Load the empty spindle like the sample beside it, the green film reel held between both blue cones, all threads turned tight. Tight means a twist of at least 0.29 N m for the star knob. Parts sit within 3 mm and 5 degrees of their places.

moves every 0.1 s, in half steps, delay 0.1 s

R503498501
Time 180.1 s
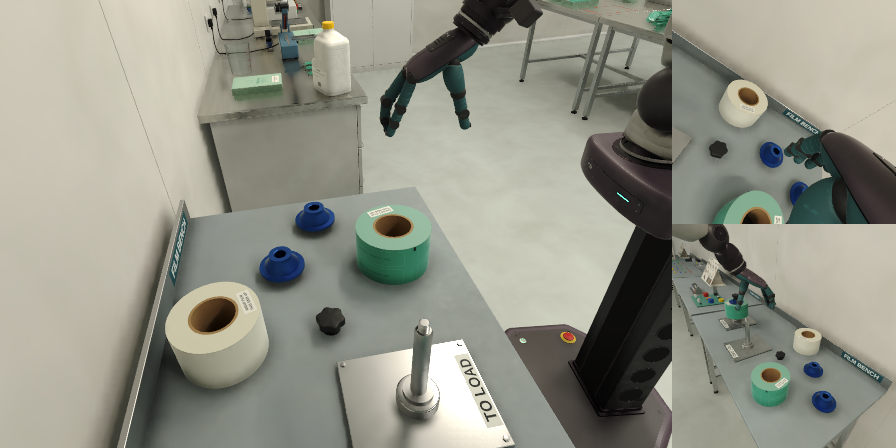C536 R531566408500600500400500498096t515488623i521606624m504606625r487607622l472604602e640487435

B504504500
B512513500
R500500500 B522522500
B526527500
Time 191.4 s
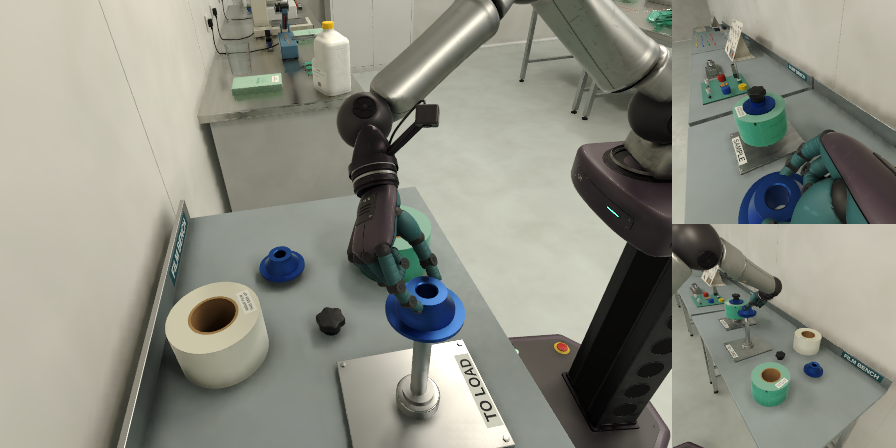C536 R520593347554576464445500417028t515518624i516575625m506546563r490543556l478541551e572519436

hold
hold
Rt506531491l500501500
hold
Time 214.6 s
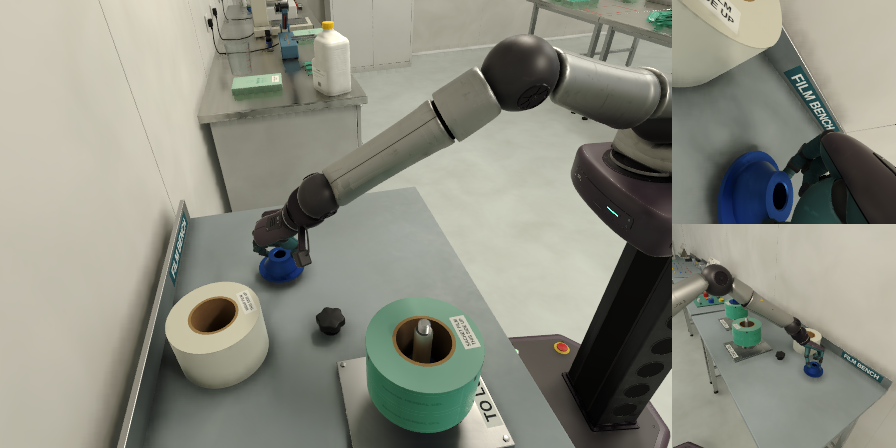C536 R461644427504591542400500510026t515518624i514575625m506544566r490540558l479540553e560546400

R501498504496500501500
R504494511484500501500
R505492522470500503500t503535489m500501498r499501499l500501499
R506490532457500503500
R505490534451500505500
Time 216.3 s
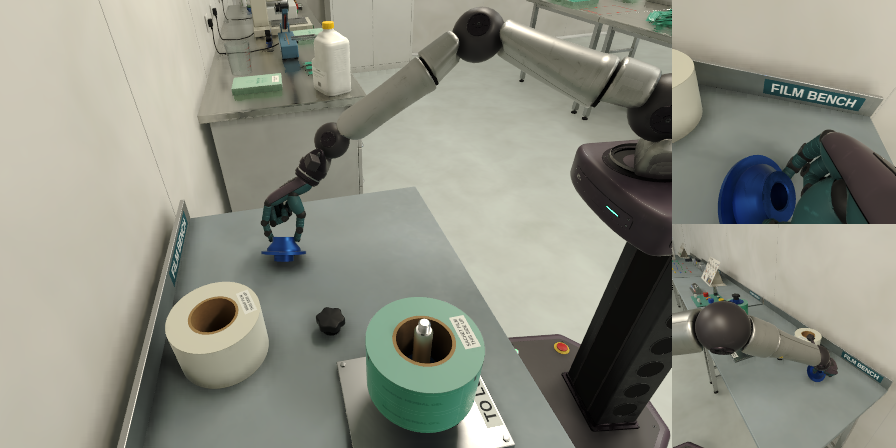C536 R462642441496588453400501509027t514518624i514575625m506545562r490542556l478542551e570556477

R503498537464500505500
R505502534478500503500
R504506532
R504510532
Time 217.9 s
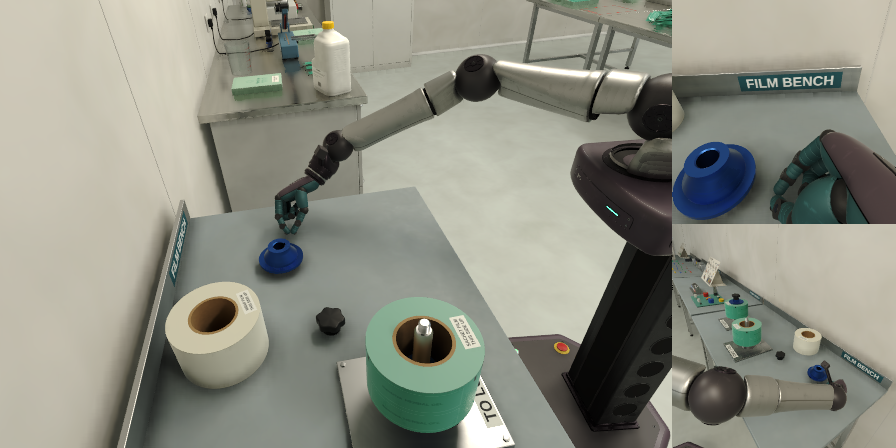C536 R463650457494576436400500509000t515536624i516559625m506543573r490541565l479539559e575576487

Rt500506500i500496500
Rt500506500i500495500
R501494497504500501500t500487500i499510500
R499488492513500500500t500473500i499523500
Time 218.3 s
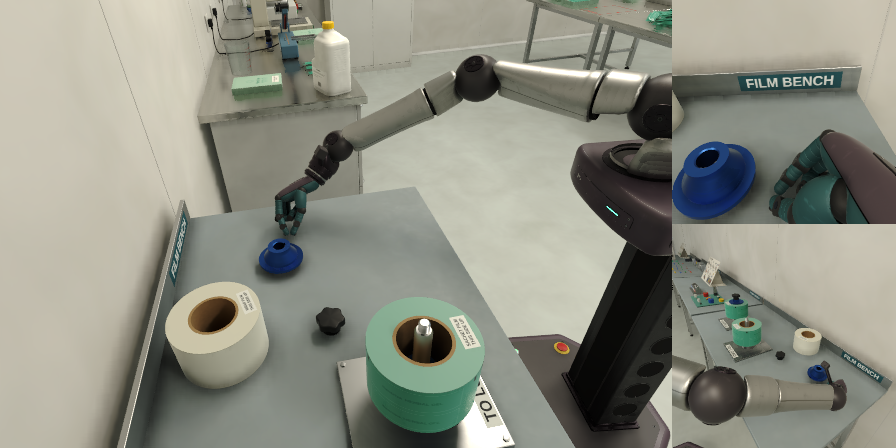C536 R463650457494577436400500509000t515541625i516556626m506544574r490540566l479539560e575576487

R500478485523500499500t500467500i499529500
R497470478533502498500i500521500
R497464472541502495500
R495458466547502495500
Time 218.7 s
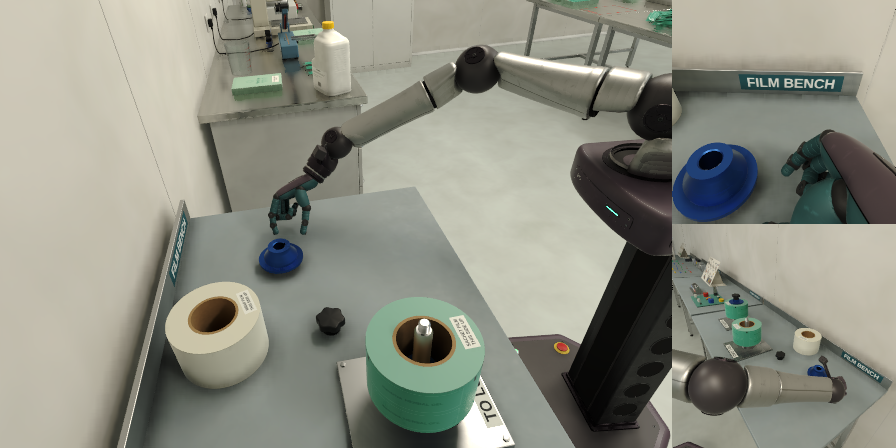C536 R463648456494584446400500510040t515509625i515585626m506544574r490540566l479539560e572564483

R495456464551502496500
R493454460551502496500
R493454458551502496500
R492456456553502495500
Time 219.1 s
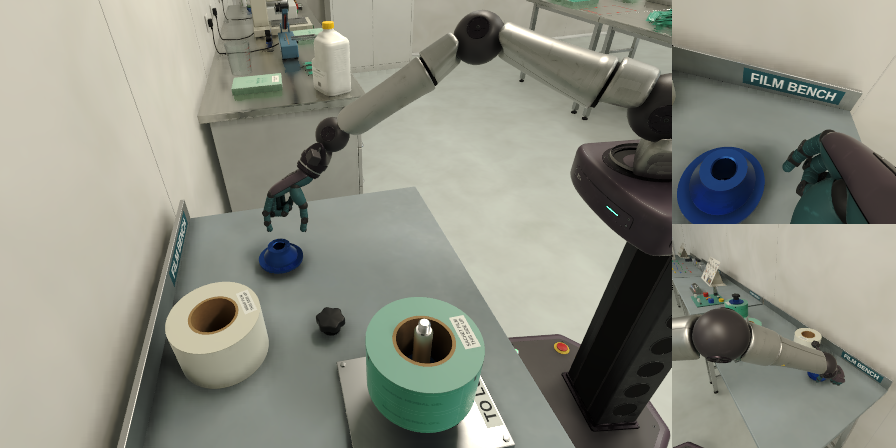C536 R462642450497595470401500511043t515507625i515586626m506544574r490540566l479539560e566545466

R494458454553502495500
R493464452553502495500
R495470451553502495500
R495480451553502495500
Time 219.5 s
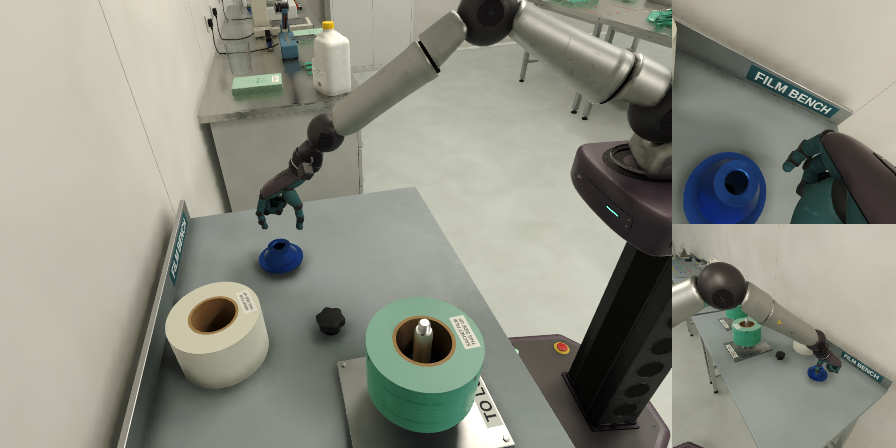C536 R460636444500600499401500512043t515507625i515586626m506544574r490540566l479539560e562534439

R497486451553502494500
R495494453551502494500
R497502457546500494500
R497504465539500496500
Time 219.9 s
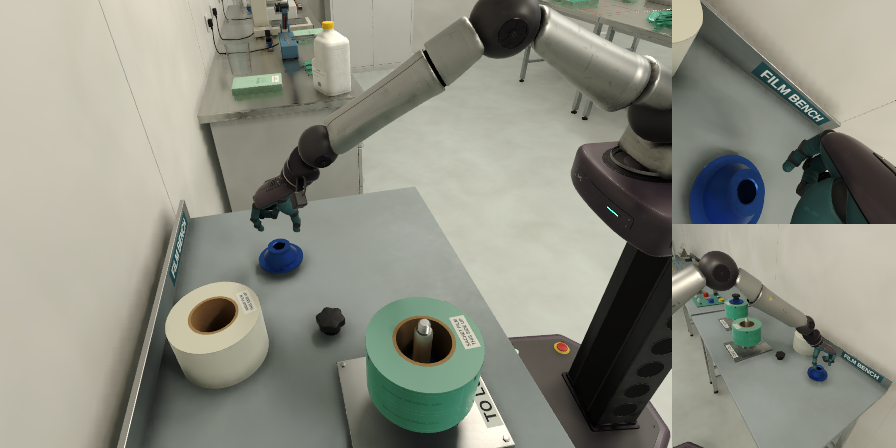C536 R459634438503596526401500513043t515507625i515586626m506544574r490540566l479539560e560537415

R500506475530500497500
hold
R502502493
R502500499
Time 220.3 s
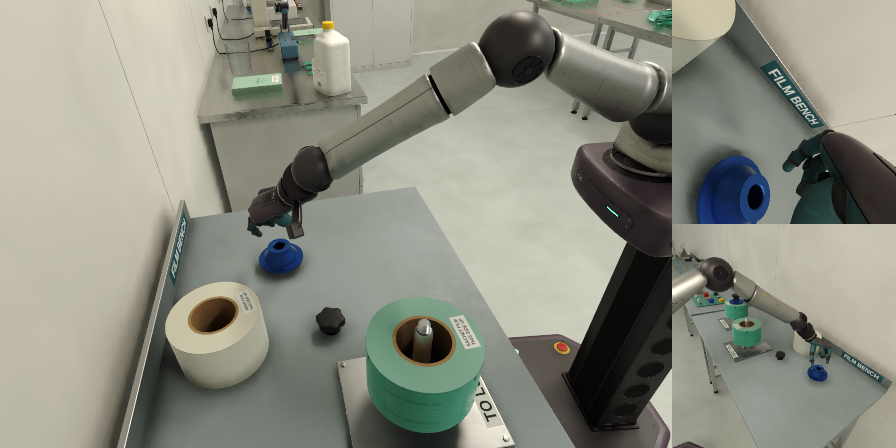C536 R459635434505591541401500513043t515507625i515586626m506544574r490540566l479539560e560541406

hold
hold
R503516501
R503534501
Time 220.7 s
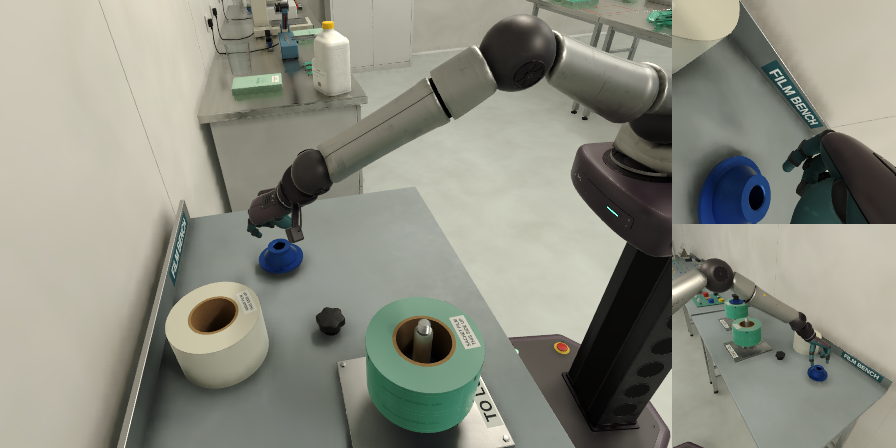C536 R459635434505591542401500513043t515507625i515586626m506544574r490540566l479539560e560541406

R503544501
R501542502t500503500i500497500
R503532501
R503520501t500504500i500497500
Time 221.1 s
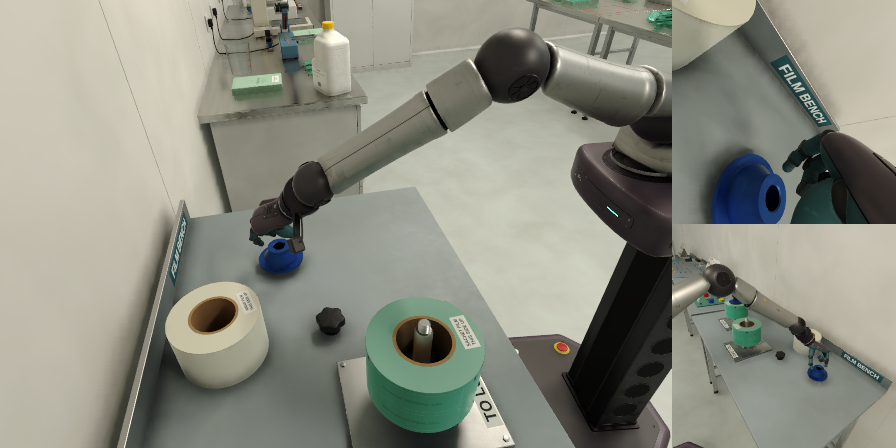C536 R459642434505591542401500513040t515508625i515584626m506544574r490540566l479539560e559546405

R503510501i500496500
Rt500502500
Rt500503500i500496500
Ri500495500
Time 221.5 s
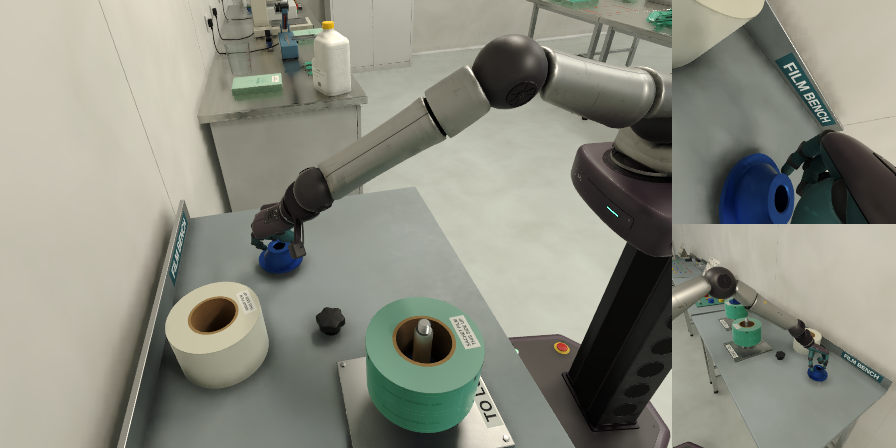C536 R459644434505591542401500513036t515511625i515580626m506544574r490540566l479539560e558547404

Rt500503500i500495500
Rt500503500i500494500
Rt500504500i500498500
Rt500504500
Rt500505499i500492498
Rt501516497i502481496m500500497r500501498l500500498
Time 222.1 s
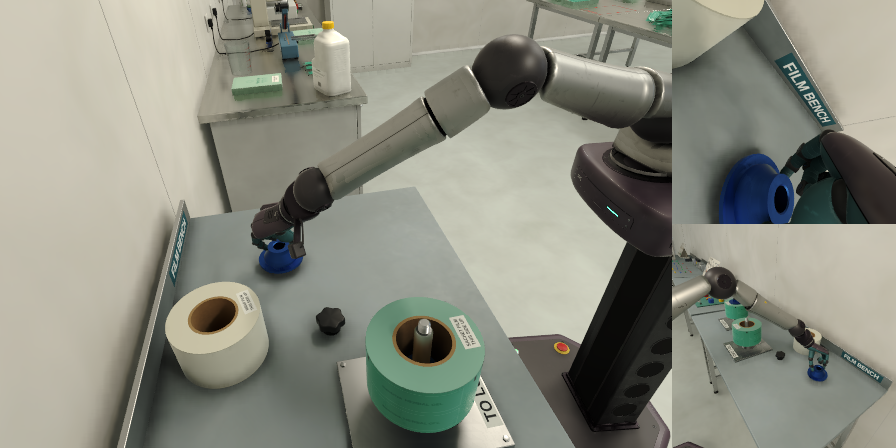C536 R459644434505591542401500513030t515515625i515576626m506544574r490540566l479539560e558547404

Rt502526494i503471492r500500497
Rt502531492i504469490m500500497l501500497
R502496508492500501500i504469490m500500497r500500497
R504494518478500503500m500500497r500500497l501501497
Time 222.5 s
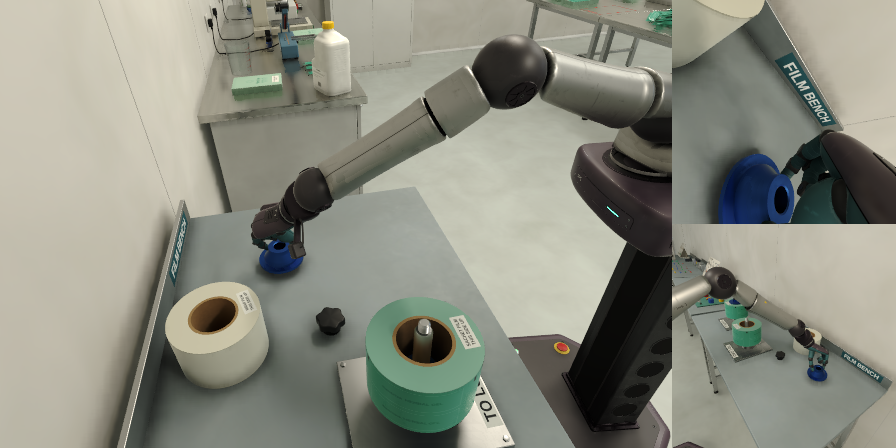C536 R459644434505591542401500513027t515516624i514573625m506544571r490540563l479539557e558547405

R505490528463500503500m500500497r500500497
R507490534454500506500t502531492m500500497r500500497l500500498
R507490534449500506500m500500497r500500497l500500498
R506492532449500506500
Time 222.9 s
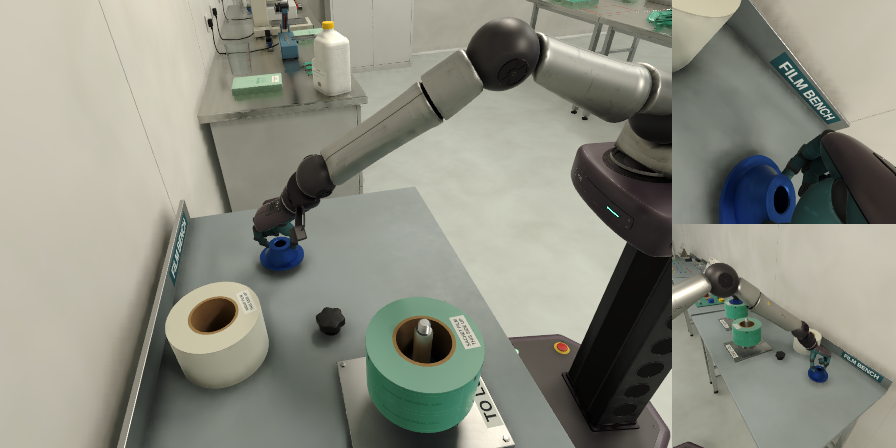C536 R459643437503597524401500513027t515516624i514573625m506544567r490540560l479540554e558540420

R505494534449500506500m500500497r500501498l500501498
R505496534449500506500
R505498536447500506500
R507496534447500506500m500501498r499501499l500501499
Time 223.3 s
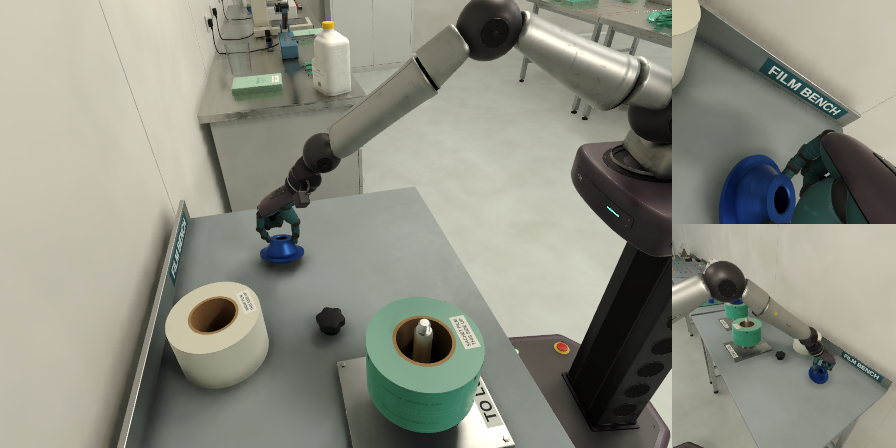C536 R460642441500600497401501513027t515516624i514573625m507544564r490541557l479541552e560539444

R505494536447500506500
R505492536449500506500
R505492536450500508500r500501499
R505492536448500508500
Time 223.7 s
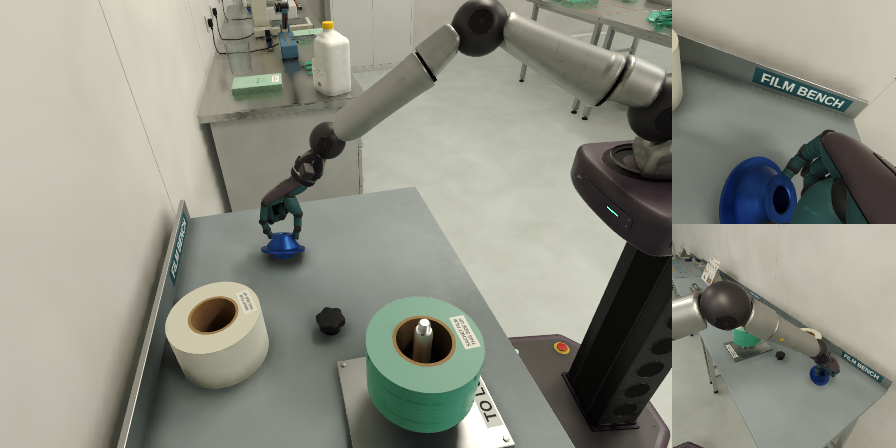C536 R461642445497595470401501512028t514516624i514573625m506545562r490542557l478542551e566548468

R505496536448502508500
R505498536447502506500
R505502536456500506500
R505504534468500504500
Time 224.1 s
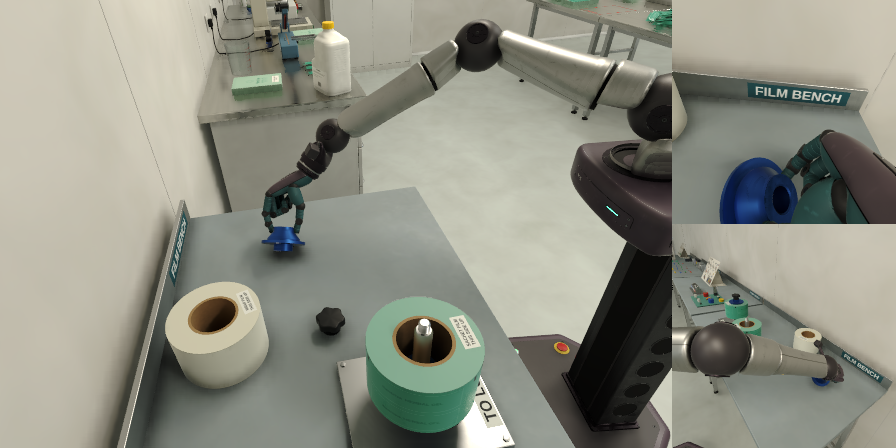C536 R461641449493583445401500513028t514516624i514573625m506545562r490542556l478542551e572563483

R507508534
R506512532
R507516534
R507522535
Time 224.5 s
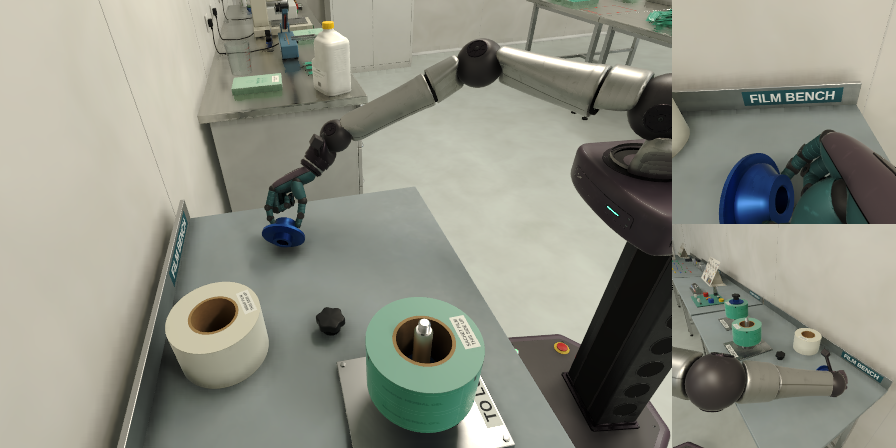C536 R462642455492577436401500513028t515516624i514573625m506545562r490542556l478542551e575569486

R507526535
R505528530
R505528523t500531492r500501500
R504526518
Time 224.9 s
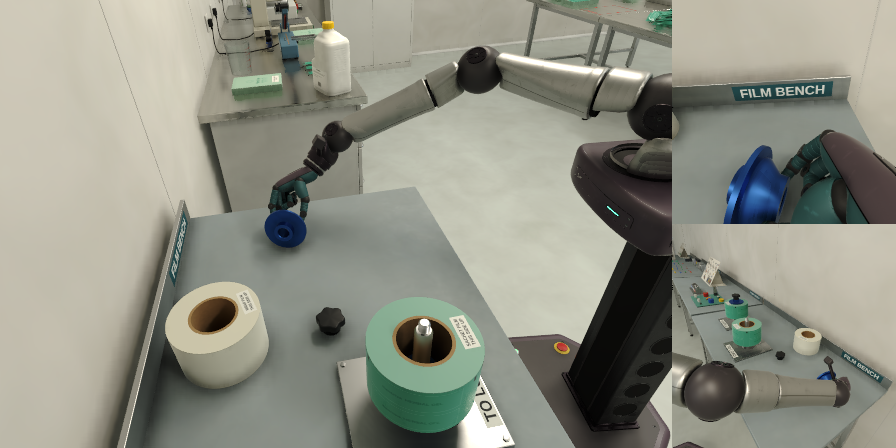C536 R462646461492576436401500513028t515516624i514573625m506545562r490542556l478542551e575573487

R504524513
R504520511
R502514508
R504510505
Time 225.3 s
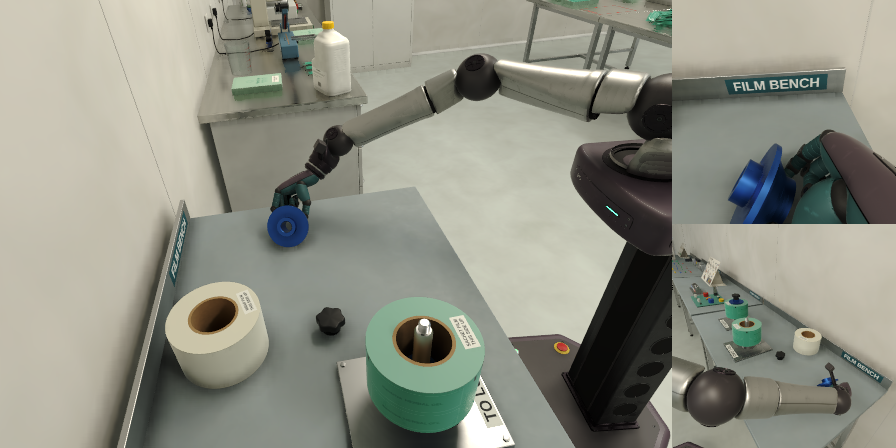C536 R463650463492577436401500513028t512516624i514573625m506545562r490543556l478542551e575577487

R503504501t502516498i503484497
Rt499500500i500500501
Rt499498500i499502500
Rt499496500i499504500
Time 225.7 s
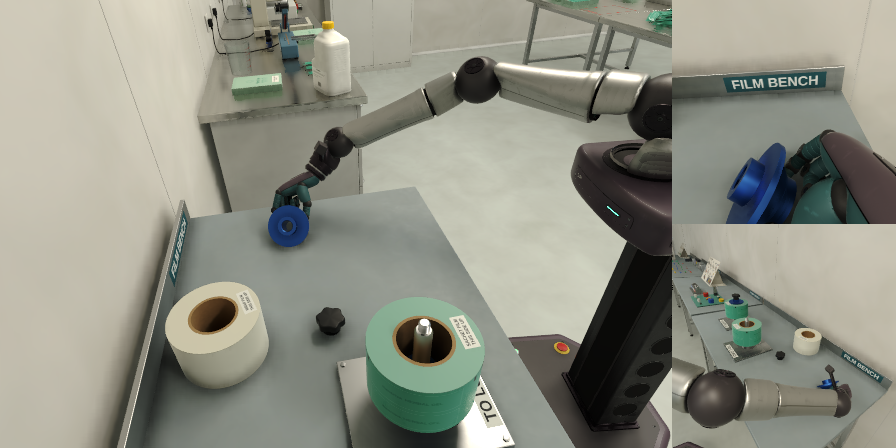C536 R463651464492576436401500513030t513515625i515574626m506545562r490543556l478542551e575577487

Rt500492499i500510499m500499503r500499502l500499501
Rt502493500m500499506r500500504l500498504
Rt502497500i501506500m500500507r500499504l500499503
R502498499t502501500i501501500m500500506r500497504l501499506
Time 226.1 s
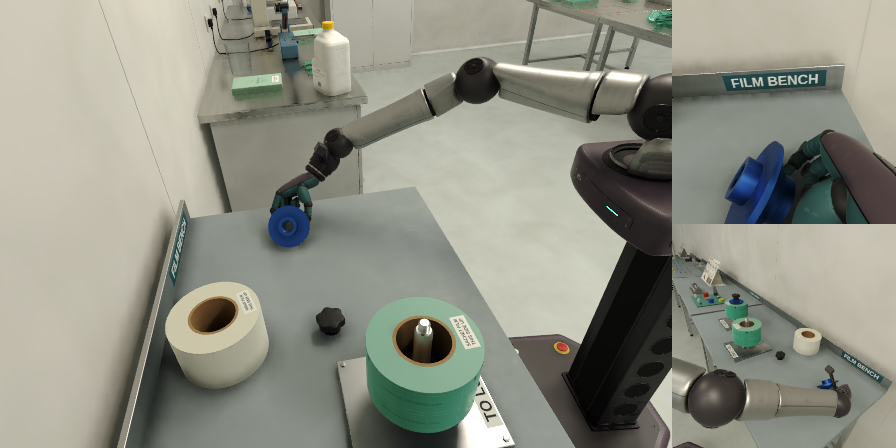C536 R463651464492577436401500513041t513507624i514584625m506544566r490542559l478540554e575577487

R501492504t501500500i500502500m500500506r500498504e505506503
R504482513i500502500r500499505l501499504e506500506
R506468525m500500503
R507454535
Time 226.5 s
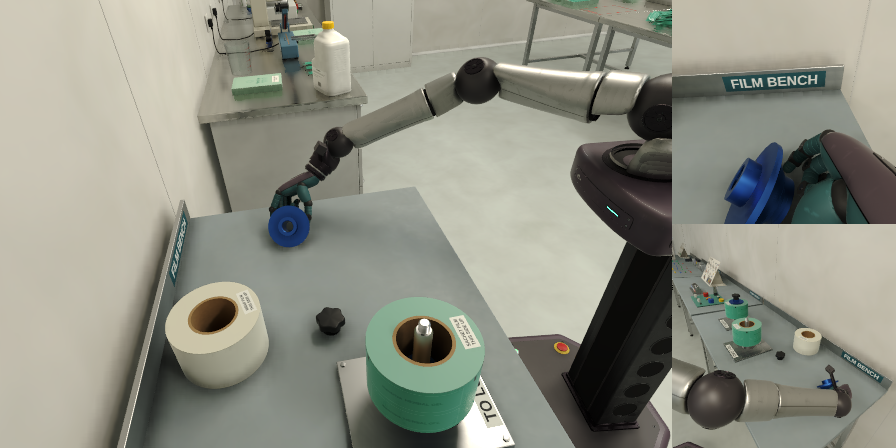C536 R463650465492577436401500513043t515507624i515586625m506544573r490540564l479539559e576577488

R506444538506500500500
R505440530518500498500
R504442513532500496500
R501444497542500495500
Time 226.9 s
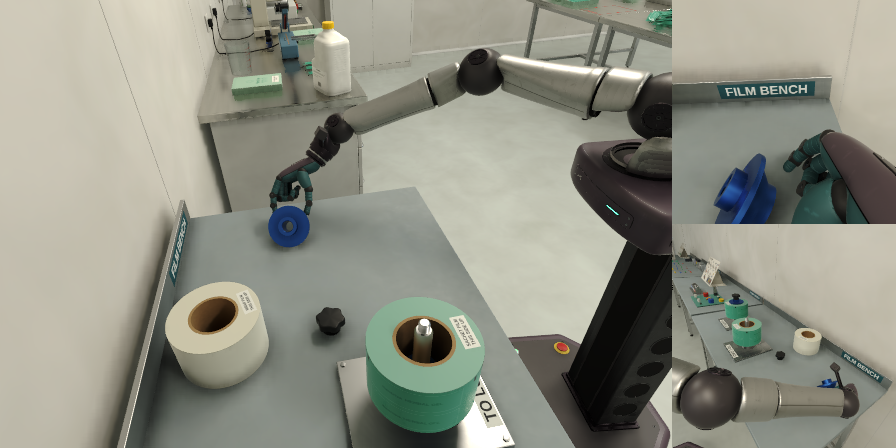C536 R464642471492580440401500513043t515507624i515586625m506544574r490540566l479539559e577568489

R501450483549500495500
R500456475551500494500
R499464465553500494500
R497472459553500494500
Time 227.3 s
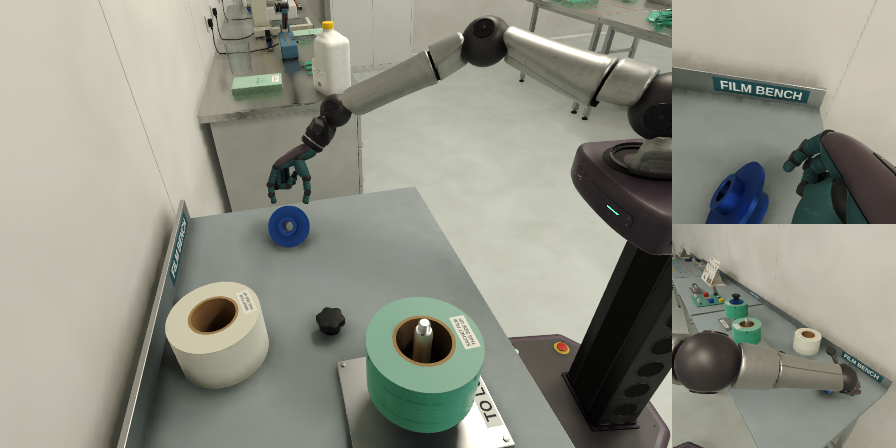C536 R464635469495593463401500513043t515507624i515586625m506544574r490540566l479539559e574550481

R497480451553500495500
R495488447553500495500
R497496444553500495500
R495504445553500494500
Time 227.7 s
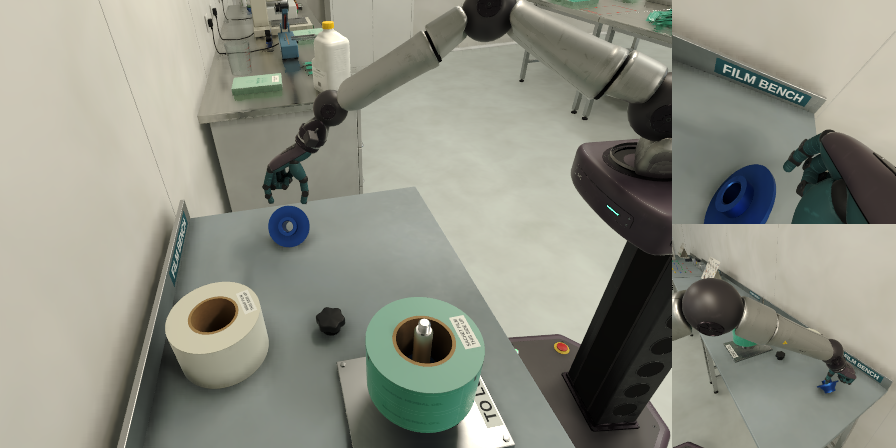C536 R463633463499600491401500513043t515507624i515586625m506544574r490540566l479539559e567536460

R495510445551500494500
R495516447553500494500
R495518451551500494500
R497518459549500495500
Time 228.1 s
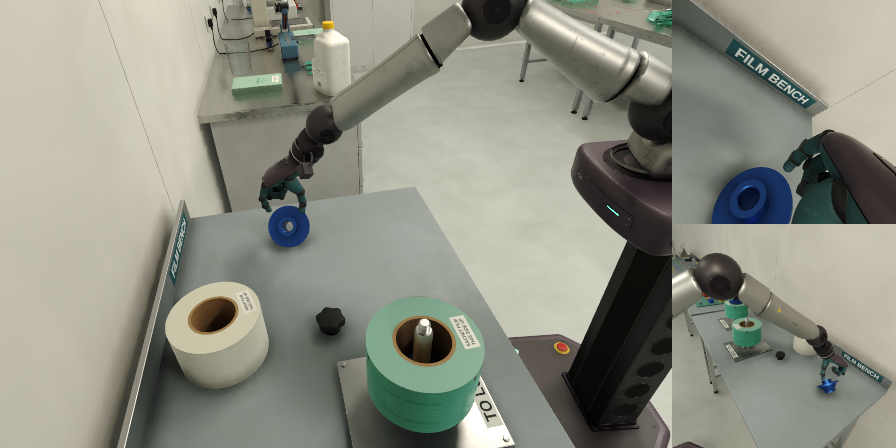C536 R462635455503598519401500513043t515507624i515586625m506544574r490540566l479539559e561534434

R498512469539500496500
R501506483525500498500
hold
hold
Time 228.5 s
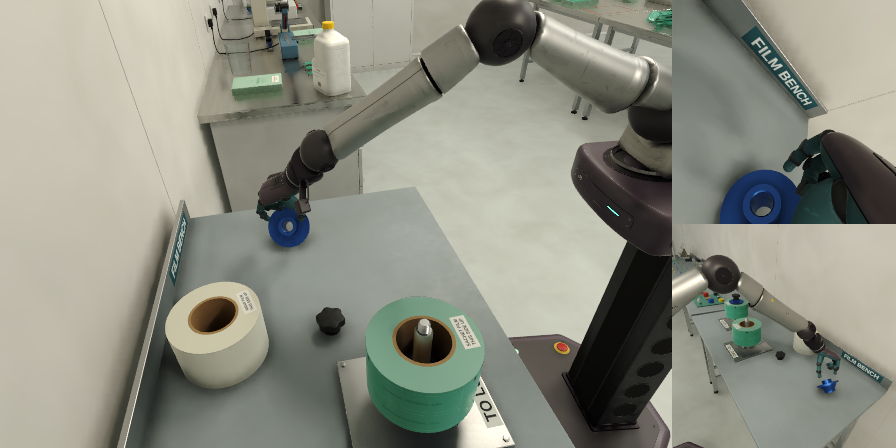C536 R461636451505592538401500513043t515507624i515586625m506544574r490540566l479539559e559537420

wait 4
R502500499
hold
hold
R508514504500492500500
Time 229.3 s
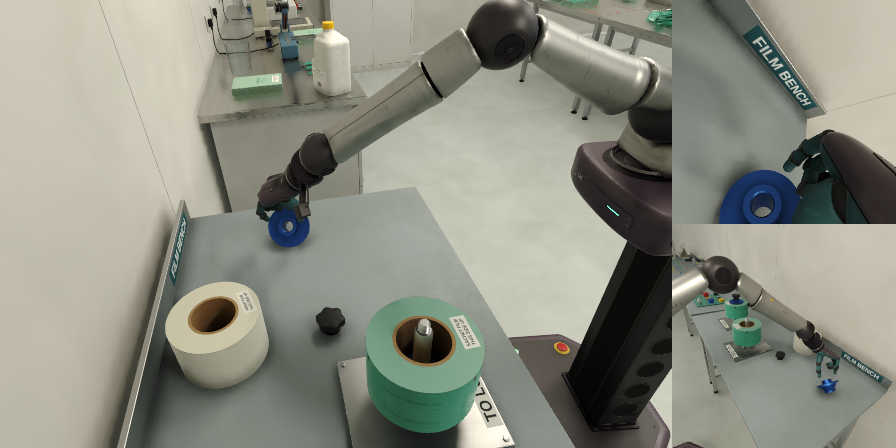C536 R461637450505592539401500513043t515507624i515586625m506544574r490540566l479539559e559538419

R511528507500486500500
R513538513500486500500
R509536514t500505500i500494500
R504526513
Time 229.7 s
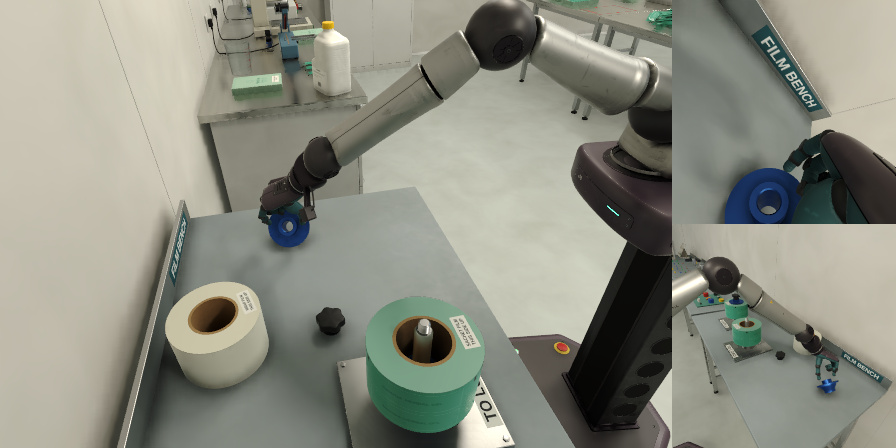C536 R462641452503592539400500507043t515507624i515586625m506544574r490540566l479539559e558539421

R501518510
Rt500504500i500495500
Ri500495500
Rt500503500i500495500
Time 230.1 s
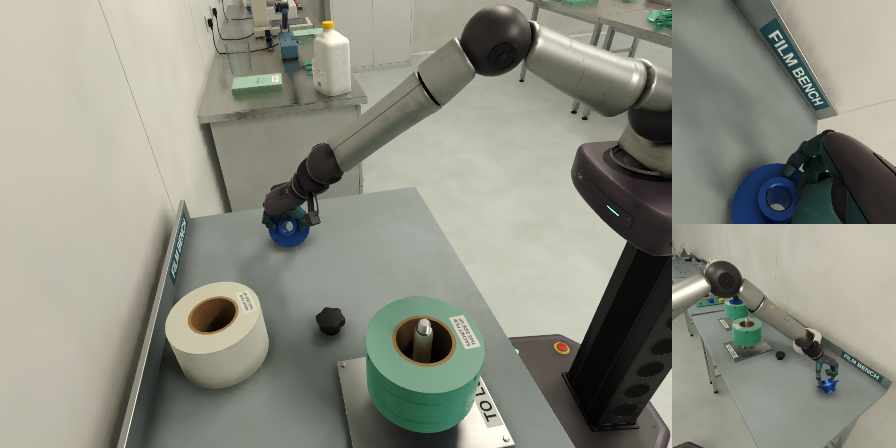C536 R462644453502592539400500506033t514513624i515579625m506544574r490540566l479539559e558541421

Rt500504500i500495500
Rt500504500i500495500
Rt500504500i500495500
Rt500504500i500495500
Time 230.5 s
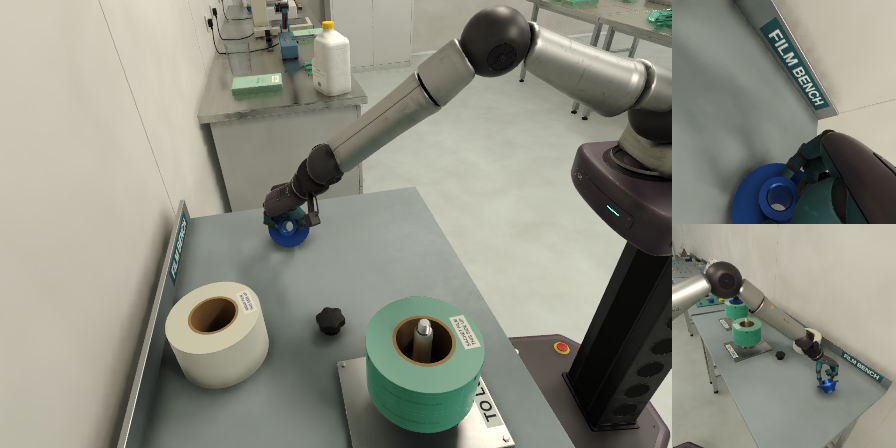C536 R462644453502592539400500506026t514517624i515573625m507544574r490540566l479539559e558541421

Rt501501500i501499500
Rt501515498i502485497m500500499r500500499l500500499
Rt503529492i504471490m500500497r500500497l500500497
Rt504539486i506463484
Rm500500497r500500497
R503494503494500500500t504539486i507462484m500500497r500500497l501501498
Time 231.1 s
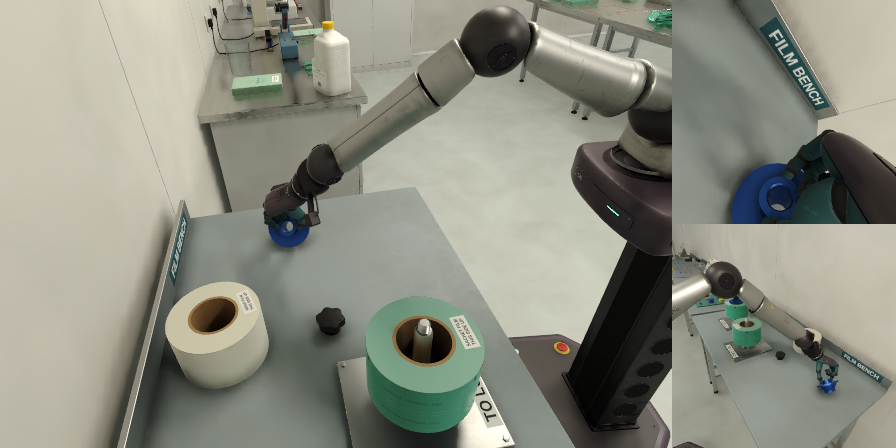C536 R462644453502592539400500506022t515520624i514571625m507544571r490540563l479539557e558541421

R503486503485500500500m500500497l501501498
R504474507473500500500m500500497r500500497l501501498
R502462508463500502500m500500497l500500498
R508444498457498503500m500500497r500501497l500500498
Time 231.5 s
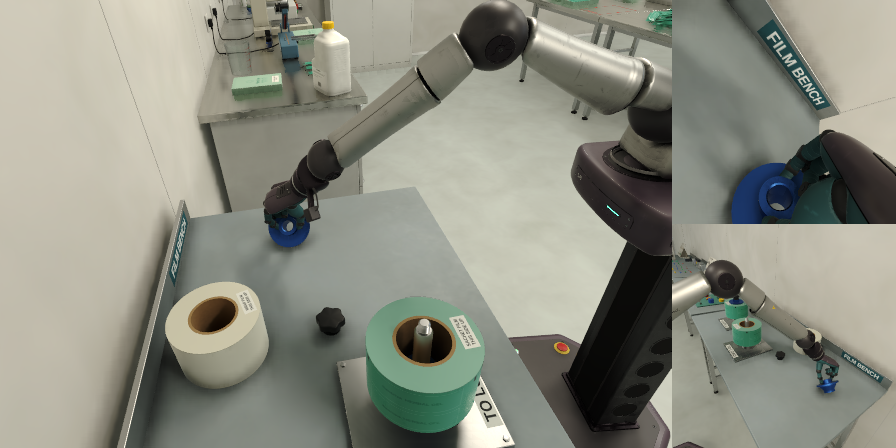C536 R463643453503595531400501506022t515520624i515571625m507544568r490540560l479540554e559537431

R520430477457492503500
R534416449459486503500m500500497l500501498
R547410424460482500500
R557408408462476500500m500501498r499501499
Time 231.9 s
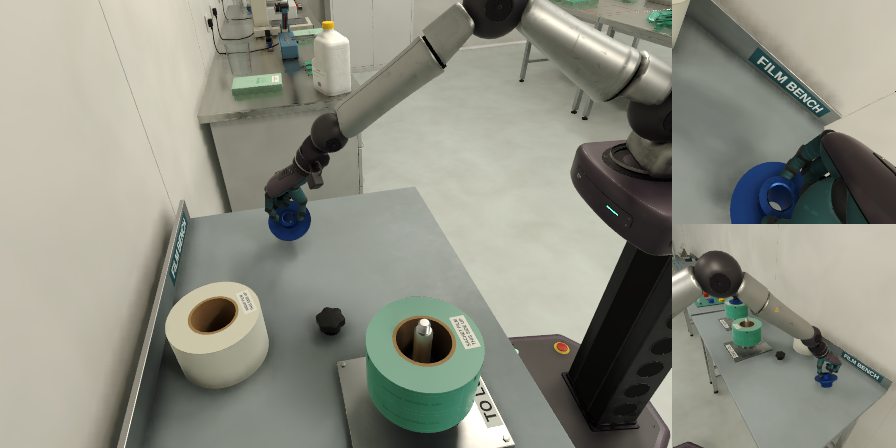C536 R466633448500600508400500502022t515520624i515571625m507544564r490541557l479541552e567528449

R560412399463472497500
R563416396465466496500e555482585
R564420391467464494500t503539485r500501499l500501499e547496580
R566424391470460493500
